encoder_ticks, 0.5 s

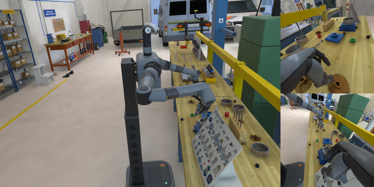R joints -39 75 35 118 123 -78 -37, 332 -381 283, -32 27 -91, 64 77 0, 24, tips 17 27 124, 25 67 124, 6 67 125, -13 40 66. L joints 36 54 -44 57 113 -73 -56, 528 347 68, -39 -20 -90, -57 82 6, 17, tips 17 -23 123, 26 -70 125, 6 -44 75, -13 -40 67. Torso joints 800. Base. Camera -37 -1557 933, 0 92 -38, 100 -3 -7
1604,2906,2447,3395,3452,1161,1632,24,17,27,124,25,67,124,6,67,125,-13,40,66,2457,2660,1551,2698,3329,1223,1413,17,17,-23,123,26,-70,125,6,-44,75,-13,-40,67,800,0,0,2048

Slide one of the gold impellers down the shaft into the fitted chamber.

1604,2907,2447,3395,3452,1161,1632,25,17,26,124,25,68,124,6,68,124,-13,40,67,2495,2620,1566,2546,3317,1163,1327,17,17,-23,123,25,-69,125,6,-44,74,-13,-40,66,800,0,0,2048
